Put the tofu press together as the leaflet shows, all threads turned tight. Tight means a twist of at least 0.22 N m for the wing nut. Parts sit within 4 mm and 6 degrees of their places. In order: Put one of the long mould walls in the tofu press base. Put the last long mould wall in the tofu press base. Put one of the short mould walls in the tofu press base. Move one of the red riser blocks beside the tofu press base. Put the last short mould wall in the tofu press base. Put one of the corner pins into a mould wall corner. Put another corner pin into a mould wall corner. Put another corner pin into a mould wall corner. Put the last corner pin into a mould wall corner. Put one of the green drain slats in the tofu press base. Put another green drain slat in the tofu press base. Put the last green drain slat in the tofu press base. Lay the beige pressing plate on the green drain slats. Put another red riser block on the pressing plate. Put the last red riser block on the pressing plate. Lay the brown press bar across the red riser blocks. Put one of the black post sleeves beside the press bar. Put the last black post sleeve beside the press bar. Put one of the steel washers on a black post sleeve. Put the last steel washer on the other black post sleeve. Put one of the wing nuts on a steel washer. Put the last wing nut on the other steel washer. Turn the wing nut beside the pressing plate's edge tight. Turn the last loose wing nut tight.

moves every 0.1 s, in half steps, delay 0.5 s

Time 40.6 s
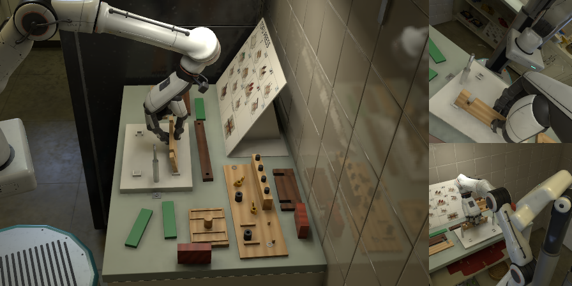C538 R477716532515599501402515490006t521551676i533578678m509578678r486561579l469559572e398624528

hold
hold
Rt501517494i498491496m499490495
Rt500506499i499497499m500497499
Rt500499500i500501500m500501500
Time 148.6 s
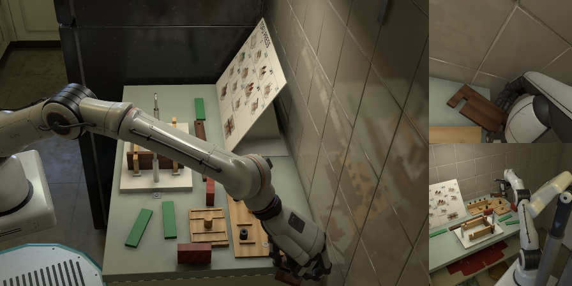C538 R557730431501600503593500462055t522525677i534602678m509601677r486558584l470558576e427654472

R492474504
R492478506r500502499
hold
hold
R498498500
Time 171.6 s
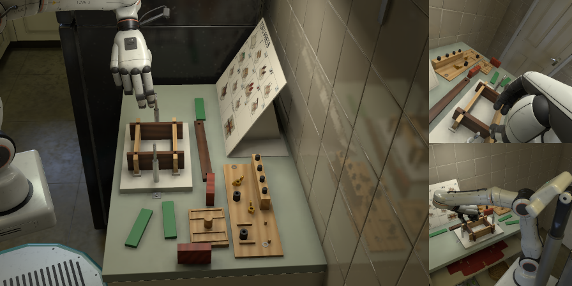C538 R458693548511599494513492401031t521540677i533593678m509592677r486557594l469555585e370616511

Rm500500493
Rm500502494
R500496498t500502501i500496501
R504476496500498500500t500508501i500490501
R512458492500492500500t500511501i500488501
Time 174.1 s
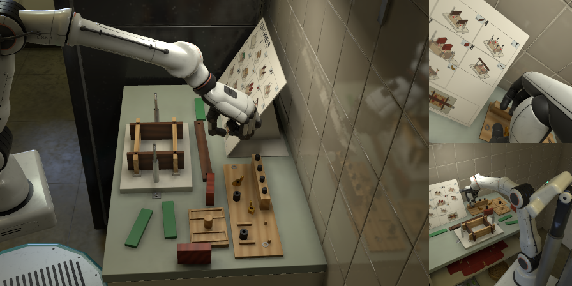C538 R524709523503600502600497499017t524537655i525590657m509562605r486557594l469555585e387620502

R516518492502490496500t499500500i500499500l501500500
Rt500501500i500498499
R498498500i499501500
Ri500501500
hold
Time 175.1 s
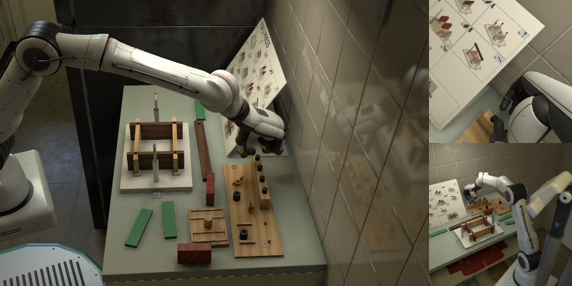C538 R541717516505600501594495534010t524544654i525589657m509562605r486557594l470555585e408630498

R496498502
hold
hold
hold
R498512498500500502500
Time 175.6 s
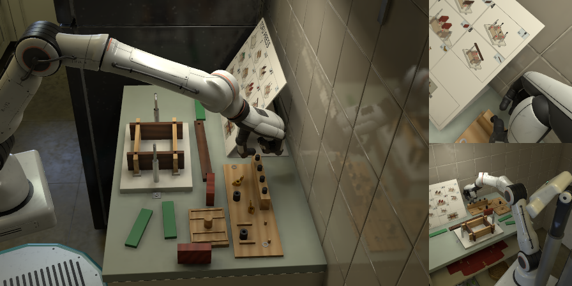C538 R541717516505600501594495534010t524544654i525589657m509562605r486557594l470555585e408630498

R498526498
R498528498
R498518498
R498508498
hold
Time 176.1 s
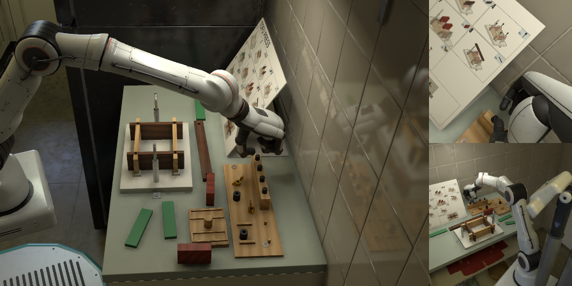C538 R541717516505600501594495534010t524544654i525589657m509562605r486557594l470555585e407630498

hold
Rt500502500i500497500
Rt500505500i500495500
Ri500495500
Ri501495500
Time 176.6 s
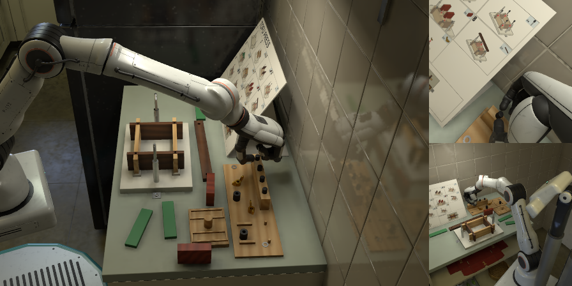C538 R541723516504600501594496534010t524544654i525589657m509562605r486557594l470555585e409631498

Rt500502500i501495500
Rt500503500i501495500
Rt500499500i500499499
Rt500501499i500498498m500500499r500500499l500500499
Rt500503498i500496497m500500496r500500496l500500496
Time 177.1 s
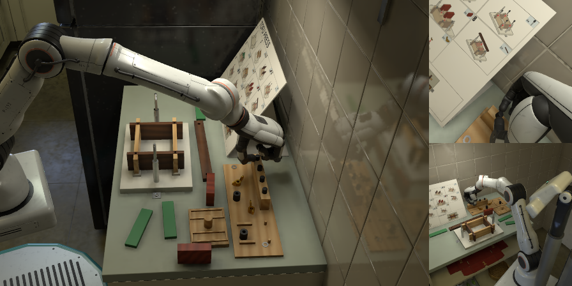C538 R541723516504600501594496534003t524549654i525584657m509562605r486557594l470555585e409631498

Rt501505498i501495498m500500495l501500496
Rt501505498m500500495r500500496l501501496
Rt501506498i501495498m500500495r500500496l501501496
Rm500500496r500500496
Rm500500496r500501496l500501497
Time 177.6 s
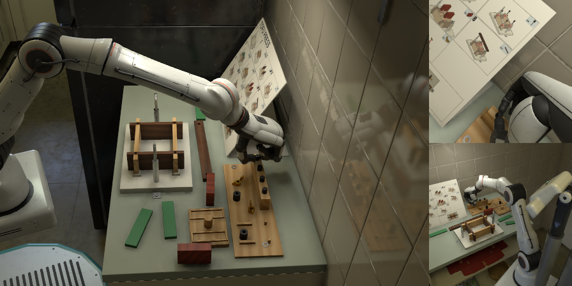C538 R541723516504600501594496534001t524549654i526581656m509562605r486557593l470555584e409631498

Rm500500496r500501496l500501497
R498496500m500500496r499501496l500501497
R498488500m500500496r499501496l500501497
R498478500
R498472500m500501497r500502498l500501498
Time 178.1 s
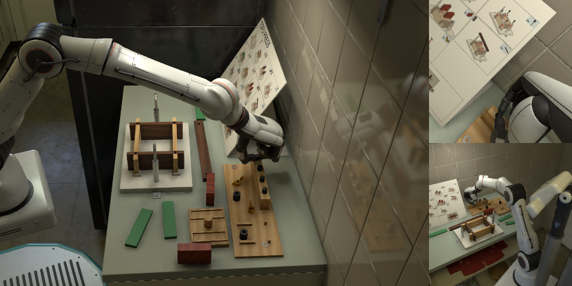C538 R541723516504600501594496534000t525550654i526580656m509562596r486558586l470557577e409631498

R498470500
R498472500
R498472500m500501500r499502499
R498472500
R498470500
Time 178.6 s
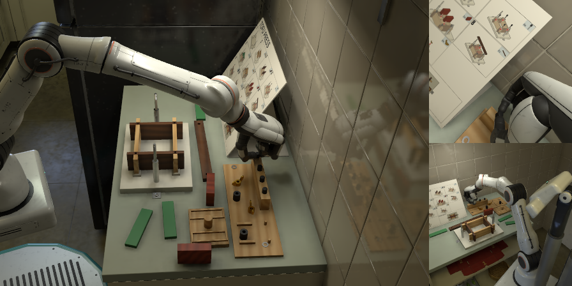C538 R541720516504600501594496534000t525550654i526580656m509562590r486559581l469559573e408630498

R496462500
R488452500500498500500
R458454498
R424466496500496500500
R402480493500496500500
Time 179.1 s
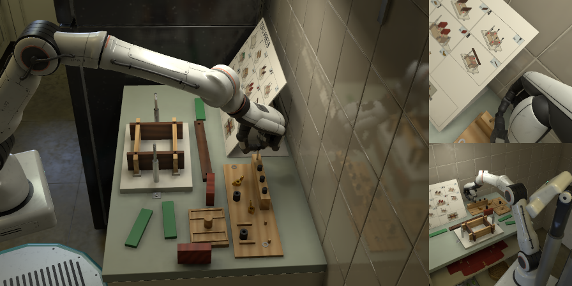C538 R541713516504600501594496534001t525550654i526580656m509564589r485561580l469559572e407630498

R394490493500496500500
R392496495500494502500
R392496495500494502500
R392496493
R392494493502496502500
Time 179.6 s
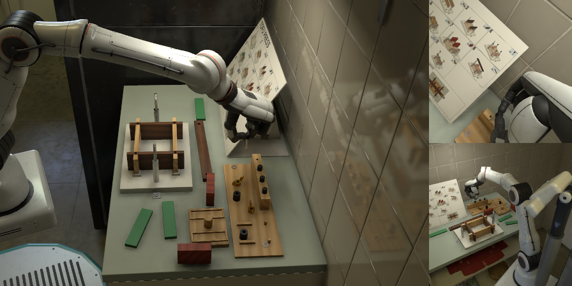C538 R529703515505600501593495536001t525550654i526580656m509564589r485561580l469559572e397624497

R396496493500494504500
R404498495500494504500
R430508498
R458516498
R482514498
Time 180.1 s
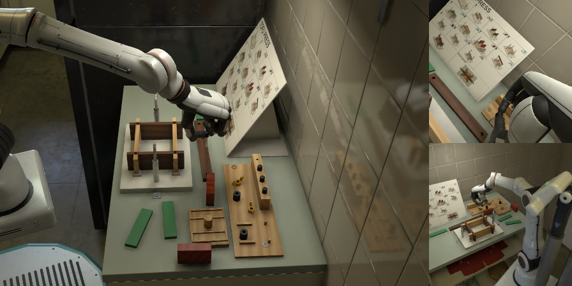C538 R501702513506600502592493539001t525550654i526580656m509564589r485561580l469559572e370615497

hold
hold
hold
hold
hold
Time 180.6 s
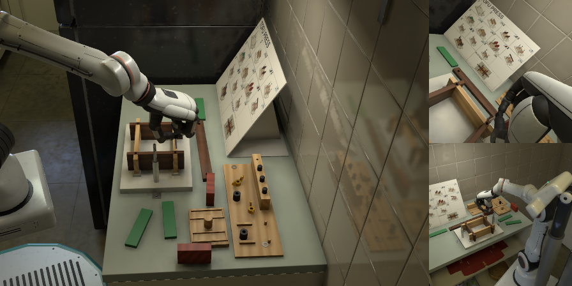C538 R482703512506600502591494541001t525550654i526580656m509564589r485561580l469559572e351615498

hold
R500500498
hold
R500500500
hold
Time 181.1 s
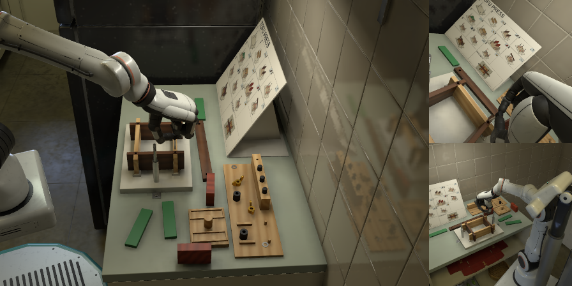C538 R482703512505600502591495542001t525550654i526580656m509564589r485561580l469559572e351615498

hold
R498504500
R498510500498498498500
R498510500
R500508500500500500500
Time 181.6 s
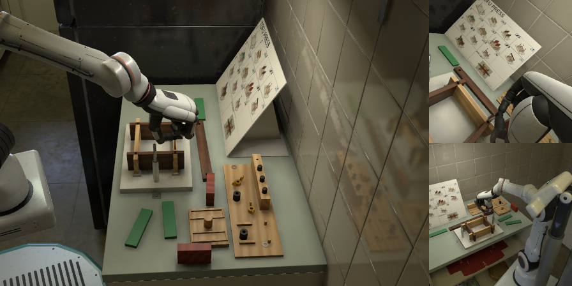C538 R482704512505600502591495542001t525550654i526580656m509564589r485561580l469559572e351614498

R500506500
R500506500
hold
hold
hold
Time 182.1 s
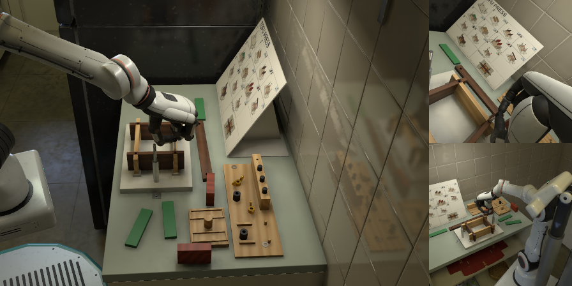C538 R482706512505600502590495542001t525550654i526580656m509564589r485561580l469559572e352614498

R498510498
R498520498
R500524500
R500522500
R498520500
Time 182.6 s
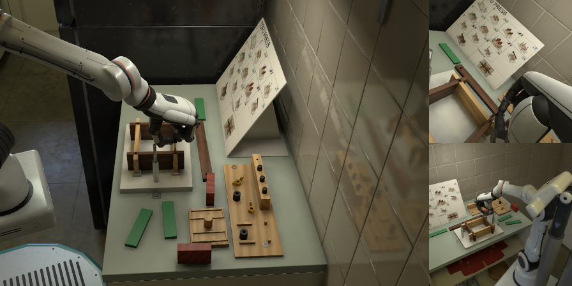C538 R482707512505600502591495542001t525550654i526580656m509564589r485561580l469559572e352614498

R498516500
R500514500
R500512500
R500508498
R498504498
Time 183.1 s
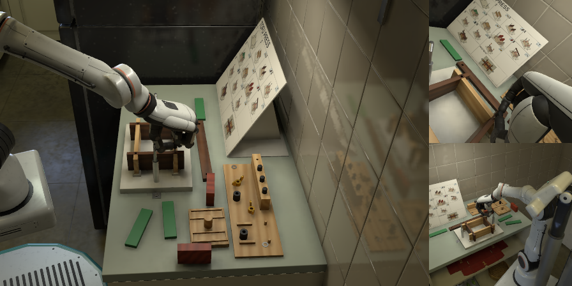C538 R482712512505600502591495542001t525550654i526580656m509564589r485561580l469559572e354614498

hold
hold
hold
R500500500t500504498i500496499
Rt500502500i500499500
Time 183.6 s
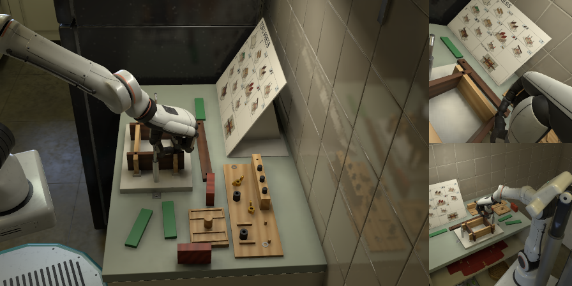C538 R482715512505600502591495542001t525550654i526580656m509564589r485561580l469559572e355614498

Rt500499500i500501500
Rt500498500
Rt500498500i500502500
Rt500497500i500502500
Rt500496500i499506500m500499502r500499502l500499502
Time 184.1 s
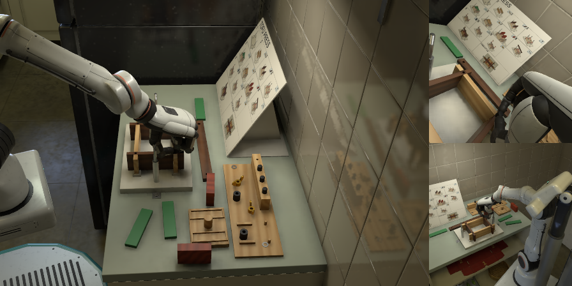C538 R482716512505600502591495542001t524550654i526580657m509564589r485561580l469559572e355614498

Rt500497500m500499508r500500505
Rt500499500m500497510r500499506l501497507
Rm500499510r500499504l501499504
Rm500500507r501496506l502497505
Rm500500503r501497505l501498504
